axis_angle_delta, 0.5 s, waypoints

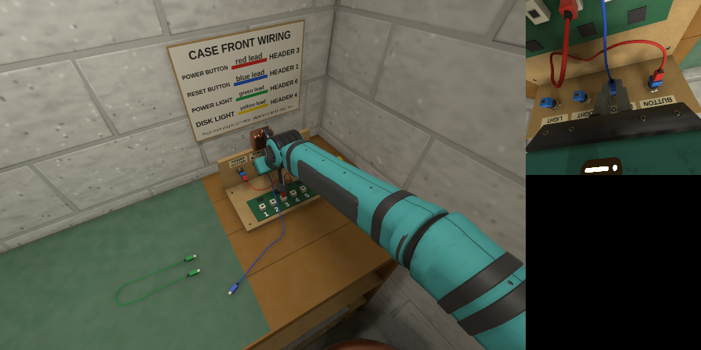R 742 191 96, 56 16 -81, -28 96 0, 11. Camera 161 283 658, 70 -10 -71, -19 -98 -5

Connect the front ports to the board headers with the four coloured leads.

position: 0.0 0.0 -0.1; rotation: 0.22 -0.86 0.46 0.1; gripper: 2.8
